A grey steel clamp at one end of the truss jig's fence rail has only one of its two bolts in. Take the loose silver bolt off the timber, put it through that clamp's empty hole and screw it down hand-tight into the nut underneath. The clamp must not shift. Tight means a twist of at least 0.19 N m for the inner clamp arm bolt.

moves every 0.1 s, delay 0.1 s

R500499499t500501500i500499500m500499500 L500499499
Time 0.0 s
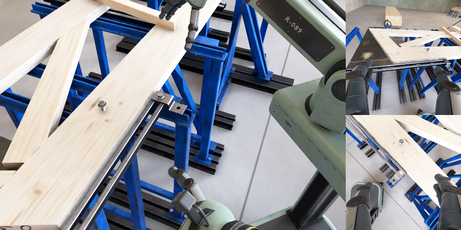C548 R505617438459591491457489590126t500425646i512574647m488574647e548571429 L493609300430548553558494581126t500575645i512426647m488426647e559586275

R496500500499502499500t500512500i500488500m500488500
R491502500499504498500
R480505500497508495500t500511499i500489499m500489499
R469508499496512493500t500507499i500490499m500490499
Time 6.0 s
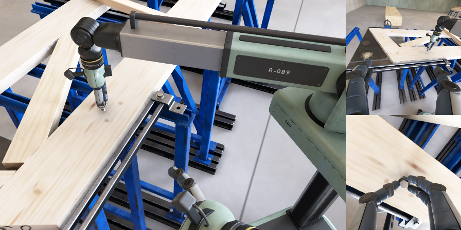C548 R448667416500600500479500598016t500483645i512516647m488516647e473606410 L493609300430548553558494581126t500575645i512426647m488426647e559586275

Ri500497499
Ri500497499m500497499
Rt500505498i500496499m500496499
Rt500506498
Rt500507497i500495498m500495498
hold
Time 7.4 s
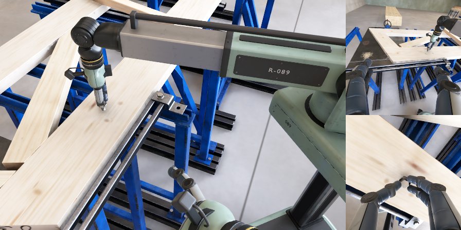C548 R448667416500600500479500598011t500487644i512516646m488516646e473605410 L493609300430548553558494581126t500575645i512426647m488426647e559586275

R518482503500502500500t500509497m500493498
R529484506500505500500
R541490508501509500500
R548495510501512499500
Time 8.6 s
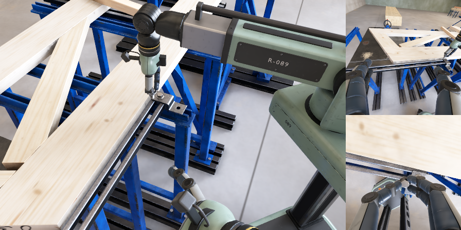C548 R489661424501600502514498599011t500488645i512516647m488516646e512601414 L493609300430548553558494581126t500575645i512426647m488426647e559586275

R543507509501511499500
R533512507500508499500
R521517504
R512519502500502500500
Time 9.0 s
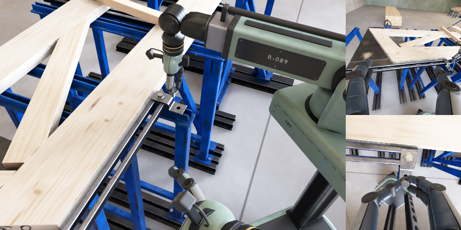C548 R505663427501600503528497596011t500488645i512516647m488516646e527603415 L493609300430548553558495581126t500575645i512426647m488426647e559586275

R506516500
R502512500
hold
R500502500
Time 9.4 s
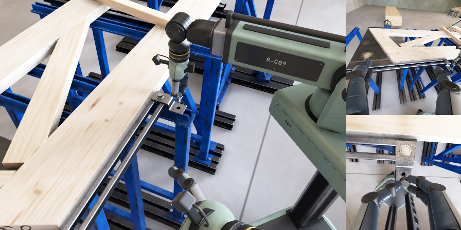C548 R508669428501600503529497596011t500488645i512516647m488516646e530607416 L493609300430548553558495581126t500575645i512426647m488426647e559586275

hold
hold
R500501499
R500504499
R501508498501499500500
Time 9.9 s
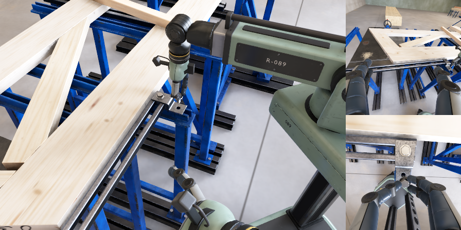C548 R508670428501600503529497596011t500488645i512516647m488516646e530608416 L493609300430548553558495581126t500575645i512426647m488426647e559586275

R501510498
R501511498
R500510499
R500507499
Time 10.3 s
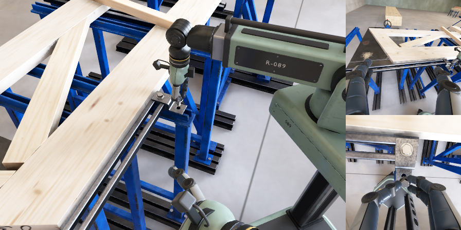C548 R508673428501600503528496596011t500488645i512516647m488516646e530611415 L493609300430548553558495581126t500575645i512426647m488426647e559586275

R500504499
hold
hold
hold
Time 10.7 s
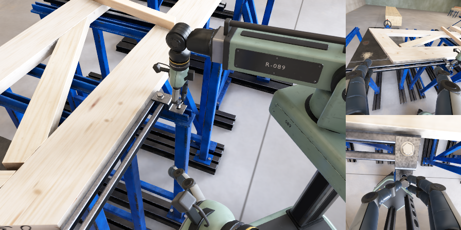C548 R508676428501600503528496596011t500488645i512516647m488516646e530612415 L493609300430548553558495581126t500575645i512426647m488426647e559586275

R500500500
R500501500
R500503500
R500505500
R500506500
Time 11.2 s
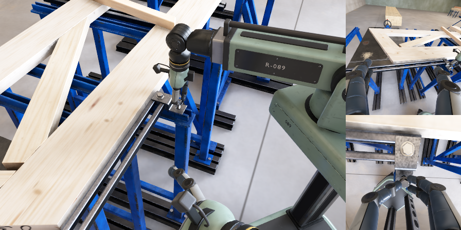C548 R508677428501600503528496596011t500488645i512516647m488516646e530613415 L493609300430548553558495581126t500575645i512426647m488426647e559586275

R500506500
R500506500
R500506500
R500506500
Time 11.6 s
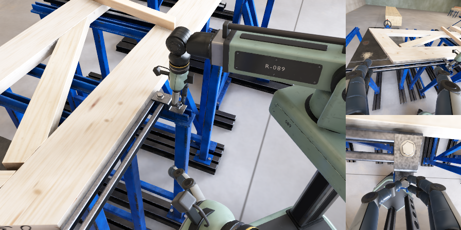C548 R508679428501600503528496596011t500488645i512516647m488516646e530615415 L493609300430548553558495581126t500575645i512426647m488426647e559586275

R500506499
R500505499
R500504500
R500499500
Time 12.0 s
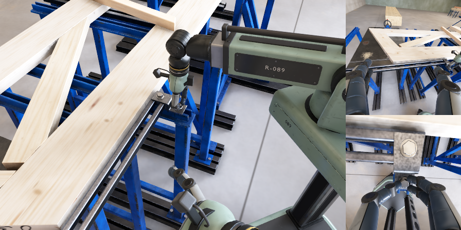C548 R508681428501600504528496596011t500488645i512516647m488516646e530617415 L493609300430548553558495581126t500575645i512426647m488426647e559586275

hold
hold
hold
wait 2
R500499500499512501500
